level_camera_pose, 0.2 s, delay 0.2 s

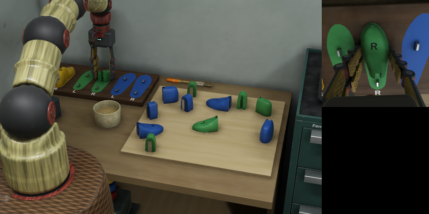R -245 994 1844, -2 100 -7, 96 1 -28, 51. Base. Camera 1822, -1 53 85, 100 2 0
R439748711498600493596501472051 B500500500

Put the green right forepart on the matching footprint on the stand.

R439749711497600493596501472063
